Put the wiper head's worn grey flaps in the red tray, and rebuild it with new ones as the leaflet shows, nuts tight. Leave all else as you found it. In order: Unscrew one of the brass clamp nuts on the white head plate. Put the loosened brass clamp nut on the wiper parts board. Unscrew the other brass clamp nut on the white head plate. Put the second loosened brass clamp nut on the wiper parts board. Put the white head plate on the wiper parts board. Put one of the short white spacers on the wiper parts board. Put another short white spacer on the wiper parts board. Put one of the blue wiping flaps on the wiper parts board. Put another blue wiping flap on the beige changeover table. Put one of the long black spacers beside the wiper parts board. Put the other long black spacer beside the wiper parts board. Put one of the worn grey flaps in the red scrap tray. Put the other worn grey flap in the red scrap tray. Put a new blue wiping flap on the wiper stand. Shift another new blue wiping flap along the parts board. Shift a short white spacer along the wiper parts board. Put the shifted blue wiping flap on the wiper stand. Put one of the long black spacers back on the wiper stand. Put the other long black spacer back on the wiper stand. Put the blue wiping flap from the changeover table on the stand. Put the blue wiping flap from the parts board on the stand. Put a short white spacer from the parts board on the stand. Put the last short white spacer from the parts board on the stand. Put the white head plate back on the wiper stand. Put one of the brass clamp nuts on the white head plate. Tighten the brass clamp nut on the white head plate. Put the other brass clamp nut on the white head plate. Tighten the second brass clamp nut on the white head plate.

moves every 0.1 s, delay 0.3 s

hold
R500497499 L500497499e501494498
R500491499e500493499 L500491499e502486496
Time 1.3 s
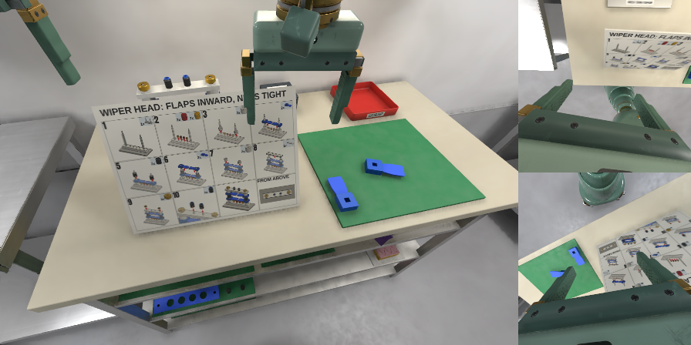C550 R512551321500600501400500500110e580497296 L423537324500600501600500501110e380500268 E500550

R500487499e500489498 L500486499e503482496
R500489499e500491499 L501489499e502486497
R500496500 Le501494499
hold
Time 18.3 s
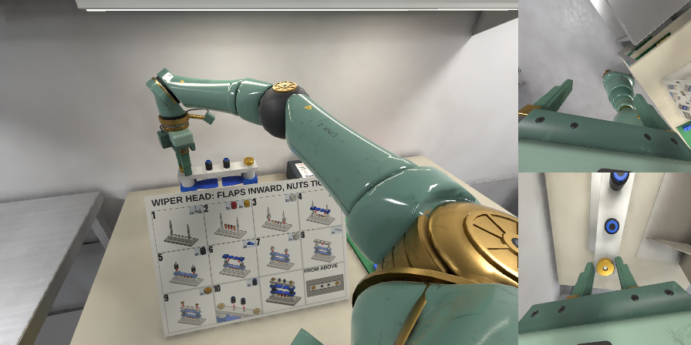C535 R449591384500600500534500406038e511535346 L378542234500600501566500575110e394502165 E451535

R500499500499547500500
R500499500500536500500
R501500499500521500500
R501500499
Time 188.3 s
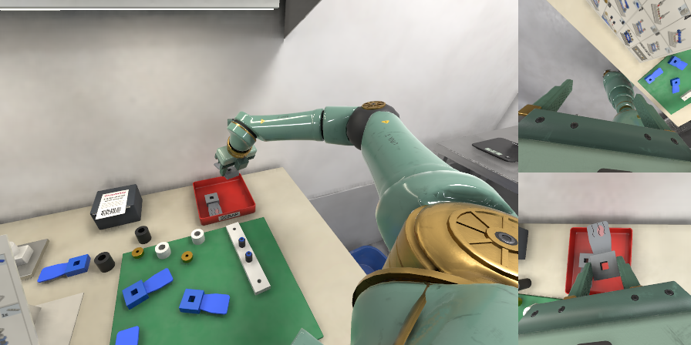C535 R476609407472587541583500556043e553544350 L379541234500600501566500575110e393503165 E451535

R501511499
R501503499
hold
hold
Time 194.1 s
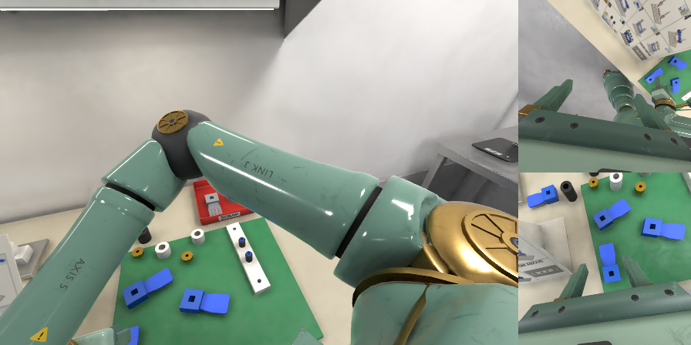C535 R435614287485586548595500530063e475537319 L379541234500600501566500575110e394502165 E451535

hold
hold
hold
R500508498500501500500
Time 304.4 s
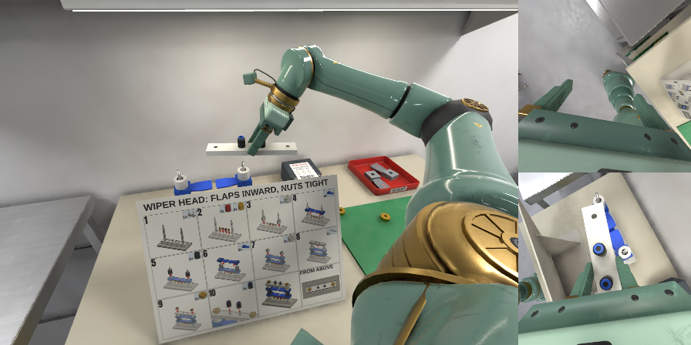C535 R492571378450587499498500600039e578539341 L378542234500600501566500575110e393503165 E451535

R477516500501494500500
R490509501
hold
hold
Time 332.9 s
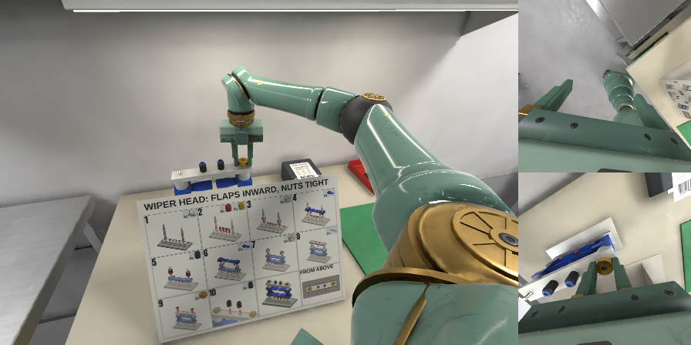C535 R489591391500600500600500492028e549541352 L378542234500600501566500575110e393503165 E451535

R501500502500557499500
R502500502499556499500
R502500501499556499500
R502500501499557499500
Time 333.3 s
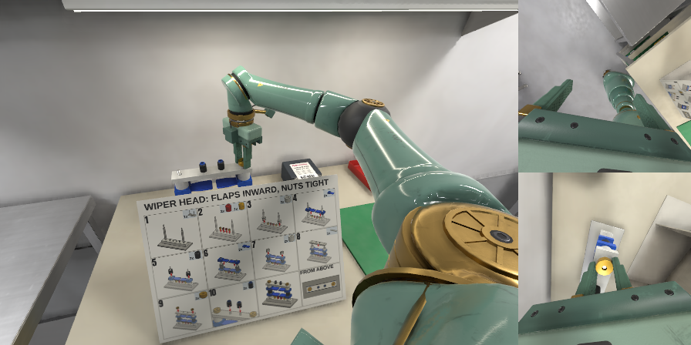C535 R489591391500600500550501413028e549544351 L378542234500600501566500575110e393503165 E451535

R502500501499556500500
R502500501499548500500
R502500501499536500500
R502500500499520500500
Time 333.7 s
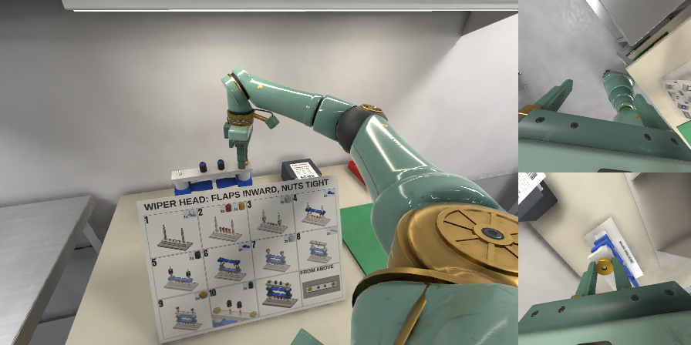C535 R489591391500600501468501405028e549547351 L378542234500600501566500575110e393503165 E451535

R502500500499507500514
R502500500499501500510
hold
hold
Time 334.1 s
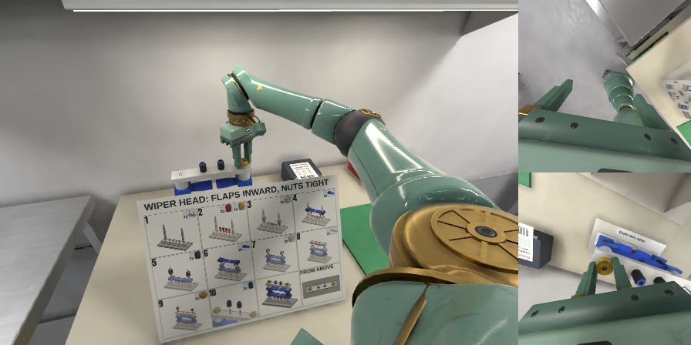C535 R489592392500600501430501429028e548548351 L378542234500600501566500575110e393503165 E451535

R499499499500498500500
R499499500500486500500
R500499500500471500500
R501500500500457500500
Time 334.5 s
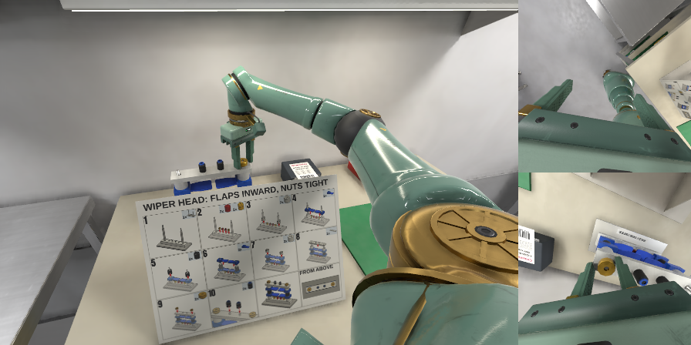C535 R489592392500600500430500428038e548548351 L378542234500600501566500575110e393503165 E451535

R500499499500448501500
R500499499501445501500
R501499500501443500500
R501500500500443500500
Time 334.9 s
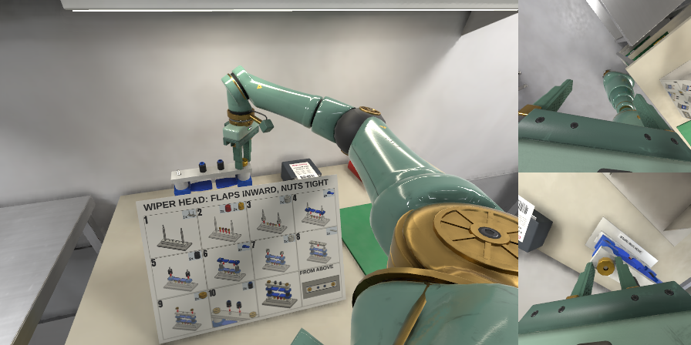C535 R489592392500600500463500407038e548546351 L378542234500600501566500575110e393503165 E451535

R500500500500443500500
R500499500501443500500
R500499499500443501500
R500499499500444501500
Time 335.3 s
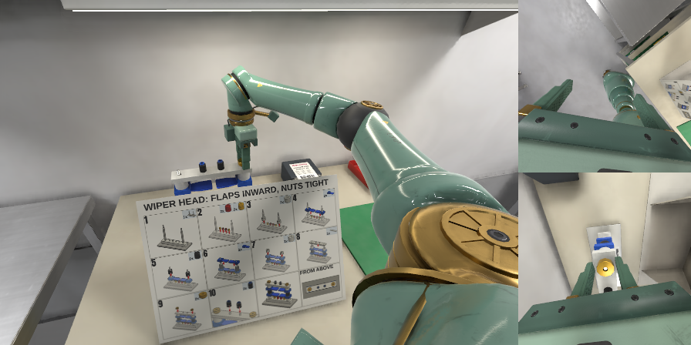C535 R489592392500600500545500411038e549544351 L378542234500600501566500575110e393503165 E451535

R501500500501444500500
R500500500501443500500
R500499500500443500500
R500499500500443501500
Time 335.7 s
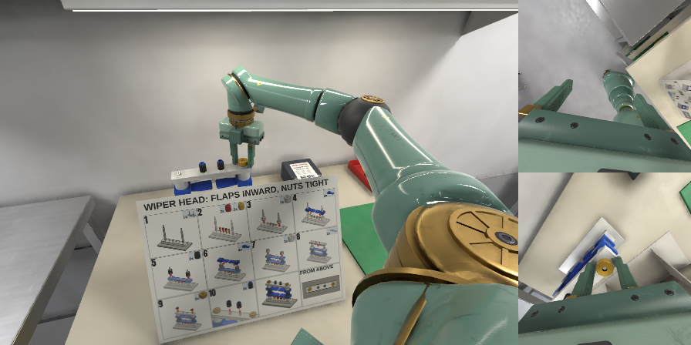C535 R489592392500600500597500476038e549541351 L378542234500600501566500575110e393503165 E451535

R501499500500443501500
R501500499500444500500
R500499500501444500500
R500499499500443501500
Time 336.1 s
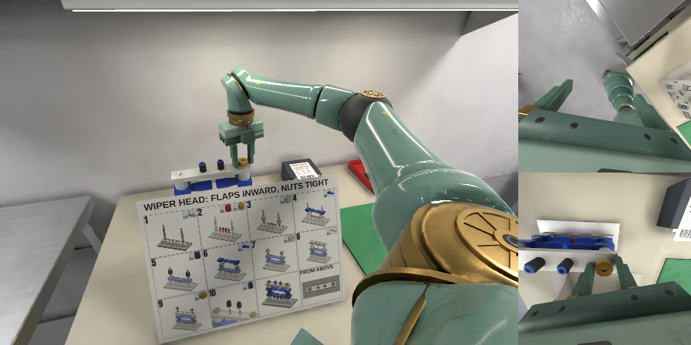C535 R489592392500600500575500566038e549539351 L378542234500600501566500575110e393503165 E451535

R500499499500443500500
R500500500500443500500
R500500500500443500500
R501499500500444501500
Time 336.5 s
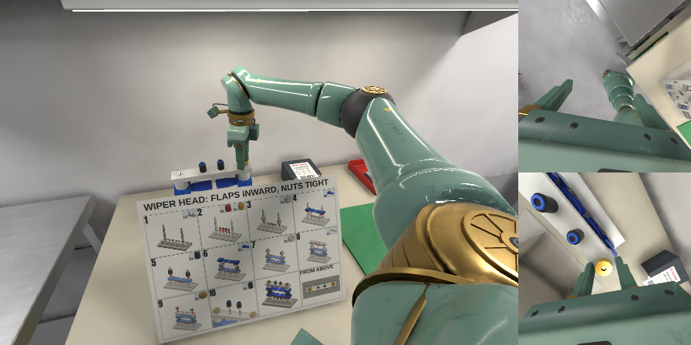C535 R489592392500600500510500600038e549537351 L378542234500600501566500575110e393503165 E451535

R501499499500444501500
R501499500500444500500
R500500500500444500500
R500500500500452500500
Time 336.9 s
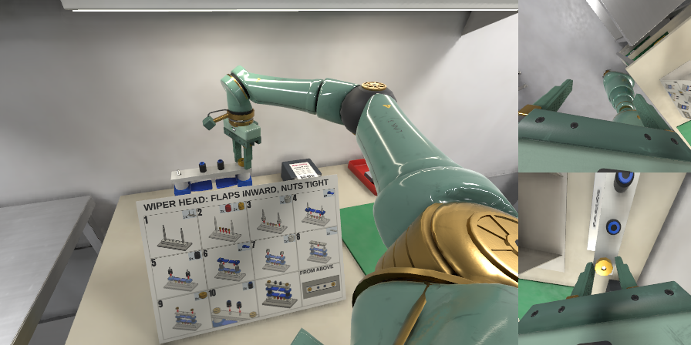C535 R489592392500600500431500572038e549536351 L378542234500600501566500575110e393503165 E451535

R500499499500464500500
R500499499500480500500
hold
hold
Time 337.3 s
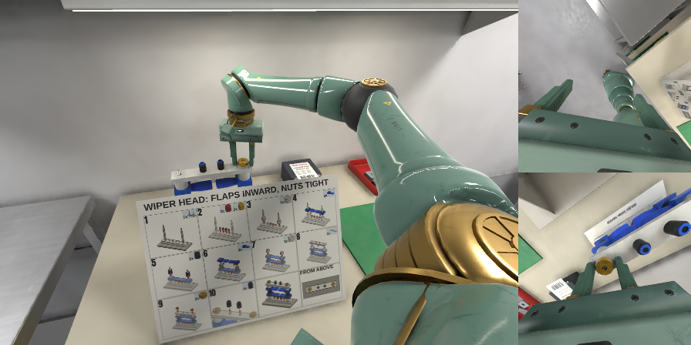C535 R489592392500600500400500501038e549534351 L378542234500600501566500575110e393503165 E451535

hold
R501500500500500500462
hold
hold
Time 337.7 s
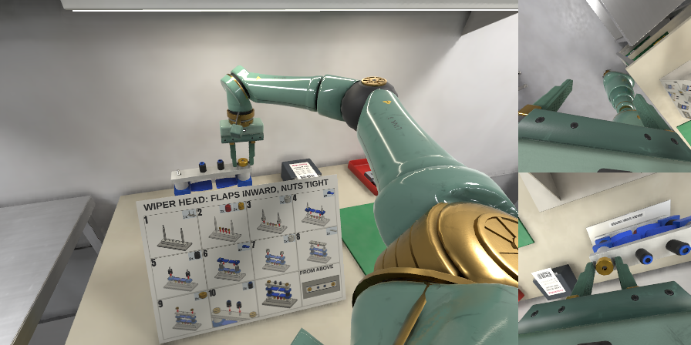C535 R489592392500600500401500483038e549534351 L378542234500600501566500575110e393503165 E451535

hold
R501500500500508500500
R501500500500522500500
R501500500500536500500
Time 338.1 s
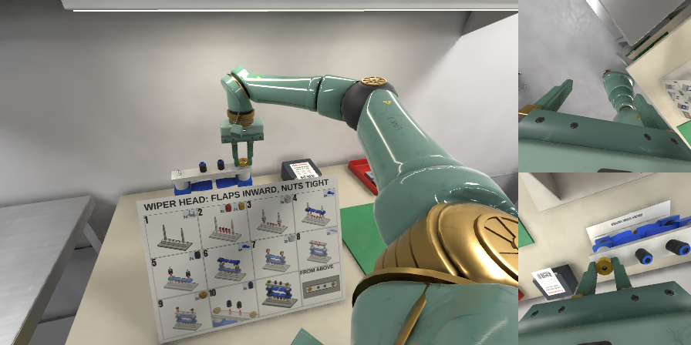C535 R489592392500600500401500483028e549534351 L378542234500600501566500575110e393503165 E451535

R501500500500548500500
R501500500500554500500
R500500500500556500500
R500500500500557499500
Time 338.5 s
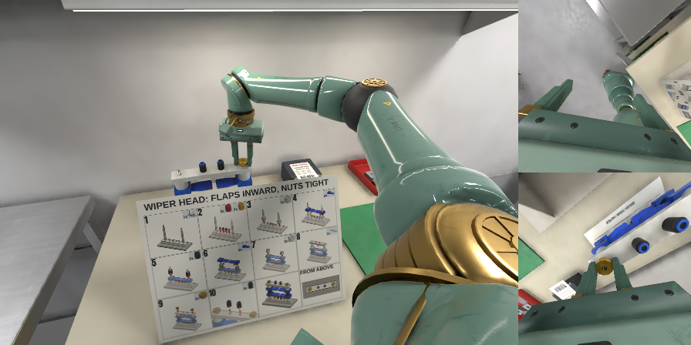C535 R489592392500600500403500523028e549534351 L378542234500600501566500575110e393503165 E451535

R500500500500557499500
R500500500499556500500
R500500500499556500500
R500500501499557500500
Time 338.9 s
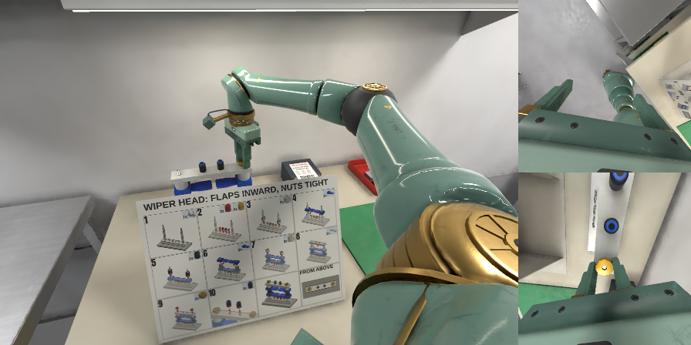C535 R489592392500600500453500588028e549536351 L378542234500600501566500575110e393503165 E451535

R500500501499557500500
R500500501499557500500
R500500501499557500500
R500500502499557500500
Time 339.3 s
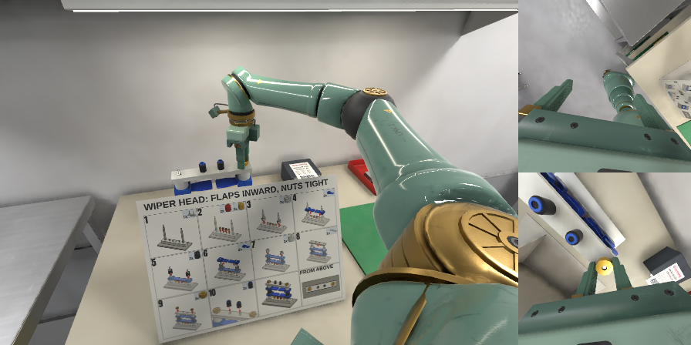C535 R489592391500600501546500589028e549539352 L378542234500600501566500575110e393503165 E451535

R500500502499557500500
R500500502500557500500
R500500502500556500500
R501500502500557500500
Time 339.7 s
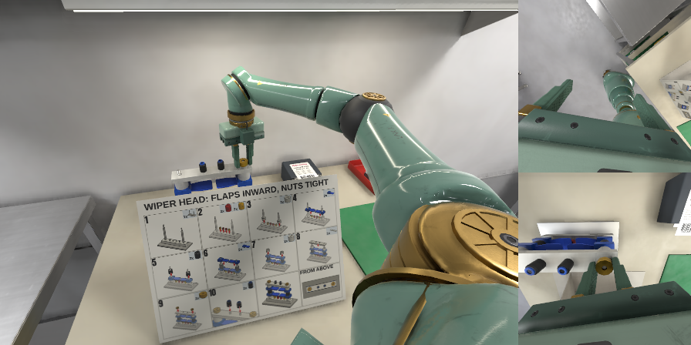C535 R489592391500600500597500524028e549541352 L378542234500600501566500575110e393503165 E451535

R501500502500557500500
R501500502499557499500e498501500
R501500502499557499500
R501500502500557499500
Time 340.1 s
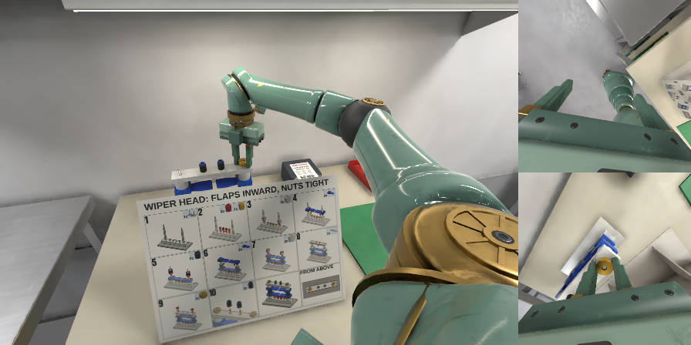C535 R489592391500600500587500451028e549543351 L378542234500600501566500575110e393503165 E451535

R502500502499556499500
R502500501499557499500
R502500501499557500500
R502500501499552500500
